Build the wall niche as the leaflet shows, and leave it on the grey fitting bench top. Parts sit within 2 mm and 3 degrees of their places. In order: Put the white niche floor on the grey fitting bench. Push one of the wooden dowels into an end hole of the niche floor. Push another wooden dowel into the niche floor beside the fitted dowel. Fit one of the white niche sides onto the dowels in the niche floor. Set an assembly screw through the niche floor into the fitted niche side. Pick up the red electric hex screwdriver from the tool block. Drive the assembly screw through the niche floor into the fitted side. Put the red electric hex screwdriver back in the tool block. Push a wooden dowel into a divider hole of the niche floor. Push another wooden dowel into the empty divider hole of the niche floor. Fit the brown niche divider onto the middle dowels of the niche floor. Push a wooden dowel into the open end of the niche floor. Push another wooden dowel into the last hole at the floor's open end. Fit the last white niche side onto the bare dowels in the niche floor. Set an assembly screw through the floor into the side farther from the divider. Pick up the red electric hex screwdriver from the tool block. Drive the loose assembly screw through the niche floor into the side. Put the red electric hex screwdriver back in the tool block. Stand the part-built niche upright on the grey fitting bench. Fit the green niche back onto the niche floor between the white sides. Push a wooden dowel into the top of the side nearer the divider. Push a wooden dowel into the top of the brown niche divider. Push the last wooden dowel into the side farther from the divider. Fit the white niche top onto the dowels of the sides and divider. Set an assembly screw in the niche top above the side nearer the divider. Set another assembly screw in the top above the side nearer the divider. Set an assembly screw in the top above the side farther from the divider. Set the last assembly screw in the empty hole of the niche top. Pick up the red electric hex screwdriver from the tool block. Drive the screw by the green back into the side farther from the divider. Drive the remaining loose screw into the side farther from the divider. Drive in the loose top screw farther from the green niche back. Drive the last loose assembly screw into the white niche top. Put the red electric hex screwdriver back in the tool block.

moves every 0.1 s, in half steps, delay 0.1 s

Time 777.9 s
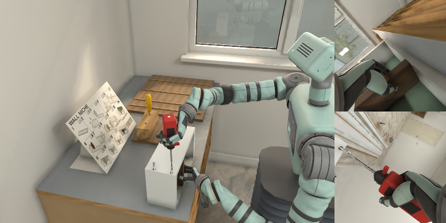C531 R488637432408535482522508403012t515522606i518552600m504541590e557643521 L503704462405517527472500404011t511472604i519448605m505448605e594708384

R500500500
hold
R502500499
R501502498
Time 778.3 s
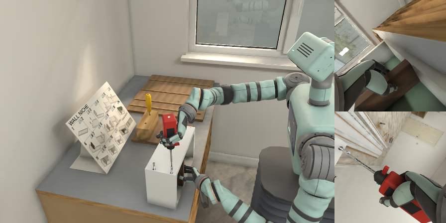C531 R488637432408535482522508403012t515522606i518551600m504541590e557643520 L503704462405517527472500404011t511472604i519448605m505448605e594708384

hold
R500502500
R500504500
R500506500
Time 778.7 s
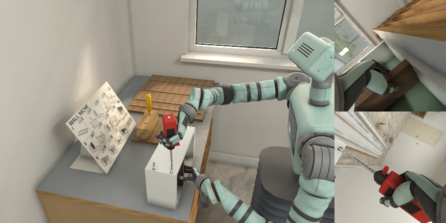C531 R489637432408536482522508403012t515522606i518551600m504541590e557643520 L503704462405517527473500404011t511472604i519448605m505448605e594708384

hold
R498508501
hold
R498510501
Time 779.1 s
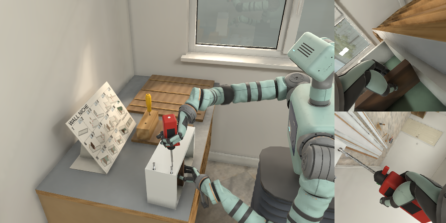C531 R489637432409536482522507403011t514522606i518551600m504541590e557643520 L503704462405517527473500404011t511472604i519448605m505448605e594708384

hold
R498512501
hold
R495512503
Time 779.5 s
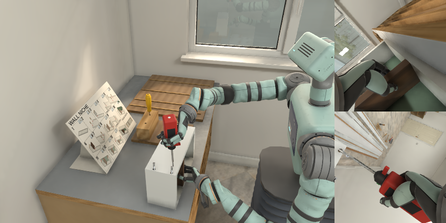C531 R489637432409537482522507403011t514522605i518551600m504541590e557643520 L503704462405517527473500404011t512472604i519448605m505448605e594708384

hold
R502498501
hold
R502496499
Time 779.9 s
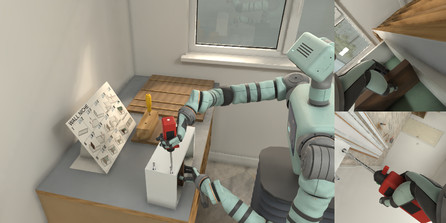C531 R488639432408536482522508403012t515522606i518551600m504541590e558644521 L503704462405517527472500404011t511472604i519448605m505448605e594708384

hold
R502498501
R502498501
hold
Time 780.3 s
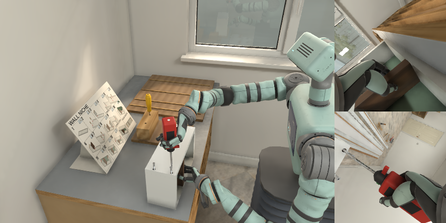C531 R488640432408535482522508403012t515522606i518551600m504541590e558644521 L503704462405517527472500404011t511472604i519448605m505448605e594708384

hold
R502498501 Lt510458471m499522487
hold
hold
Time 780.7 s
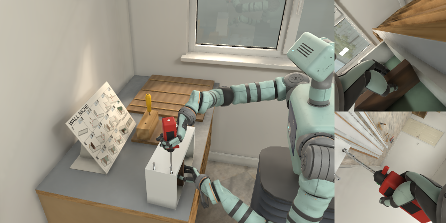C531 R488640432408535482522508403012t515522606i518551600m504541590e558645521 L503704461405517527472500404011t511472604i519448605m504448605e594708384

hold
hold
hold
hold
hold
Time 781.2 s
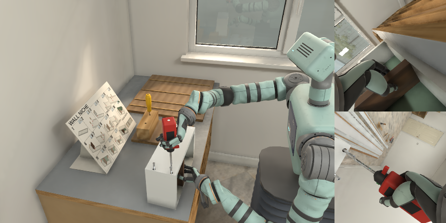C531 R488640432408535482522508403012t515522606i518551600m504541590e558645521 L503704461405517527472500404011t511472604i519448605m504448605e594708384

hold
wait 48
R502490501
R502482501
R502478501
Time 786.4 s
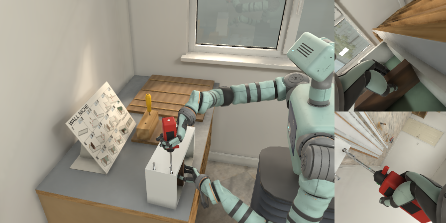C531 R488639432408535482522508403012t515522606i518551600m504541590e558645521 L503705461405517527472500404011t511472604i519448605m504448605e594708384

R502480501
R502480501
R502478501
R504480501
